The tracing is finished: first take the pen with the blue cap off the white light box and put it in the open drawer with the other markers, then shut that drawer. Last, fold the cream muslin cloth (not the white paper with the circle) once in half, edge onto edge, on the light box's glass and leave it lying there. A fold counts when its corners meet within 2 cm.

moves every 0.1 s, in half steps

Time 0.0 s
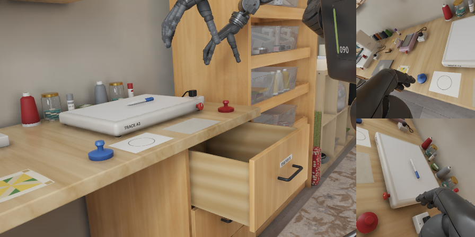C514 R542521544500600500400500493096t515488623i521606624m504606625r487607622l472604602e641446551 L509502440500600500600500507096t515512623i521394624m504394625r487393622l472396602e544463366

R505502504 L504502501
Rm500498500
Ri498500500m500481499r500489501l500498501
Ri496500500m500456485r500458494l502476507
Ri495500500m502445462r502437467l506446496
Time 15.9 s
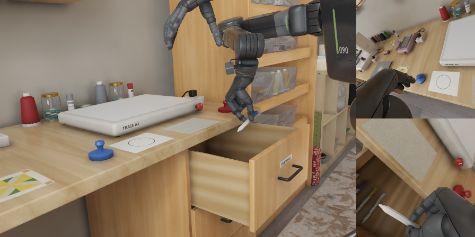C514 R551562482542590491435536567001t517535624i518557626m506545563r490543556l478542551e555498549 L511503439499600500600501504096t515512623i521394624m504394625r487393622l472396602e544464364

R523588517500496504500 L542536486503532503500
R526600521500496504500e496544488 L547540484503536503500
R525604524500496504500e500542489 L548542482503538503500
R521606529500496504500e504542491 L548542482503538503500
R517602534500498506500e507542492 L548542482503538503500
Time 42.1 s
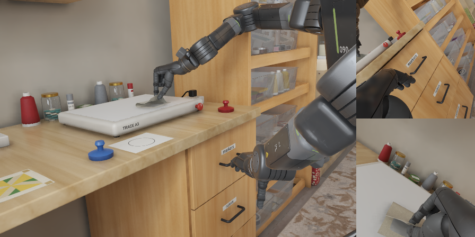C514 R480545517462592503421466552000t515536625i517550625m506545563r490543556l478541551e572485561 L545595435497591542506542409096t515512623i521394624m504394625r488393621l472395602e556516334

hold
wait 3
R503506503506500500500
R503510503514500503500
R506514500524502505500
R507516498528502506500e448510468
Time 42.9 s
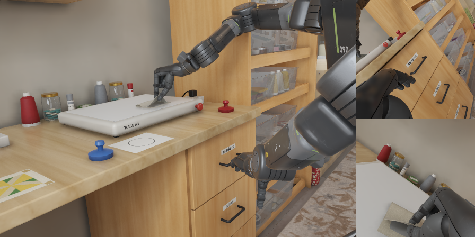C514 R481547517460591511422460549000t515536625i517550625m506545563r490543556l478541551e569485560 L545595435497591542506542409096t515512623i521394624m504394625r488393621l472395602e556516334

R507514498524502505500e452510469
R506512502516500502500e459506472
R503508503508500501500e468500477
hold
hold
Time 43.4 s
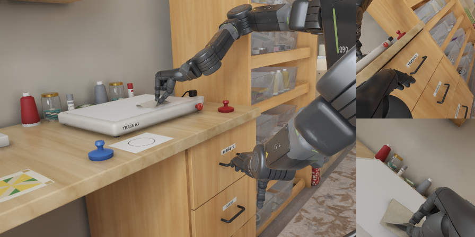C514 R481549517458588523423453544000t515536625i517549625m506545563r490543556l478541551e565487557 L544595435497591542506542409096t515512623i521394624m504394625r488393621l472395602e556515334

R503502503
hold
Rt501513496i502490496m500500501r500500501
Rt501504498i500501499m500499505r500499502l500499501
Rt500494499i498514501m500499509r500498506l501498506
Rt500491500i498518501m500501508l501498505
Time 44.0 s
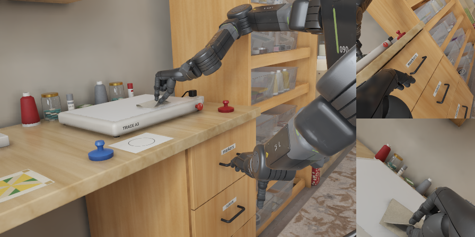C514 R481549517459588523423453544000t515535624i517551626m506544567r490541559l478540553e566487557 L545595435498591542506542409096t515512623i521394624m504394625r488393621l472395602e556516334

Rt500490500i498518499m500500506
Rt500494500i499509499m500500502r500500502l500500502
Rt500498500m500499501r500500502
Rm500499501l500500502
Rr500500502
Rr500500502l501500502
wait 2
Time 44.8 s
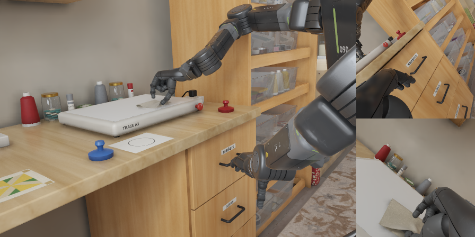C514 R481548517459588523423453544014t515526624i515568625m507543574r490541565l479539559e566487557 L545595435497591542506542409096t515512623i521394624m504394625r488393621l472395602e556516334

R509498499
R520490493
R526480487
R528472483
R527458478
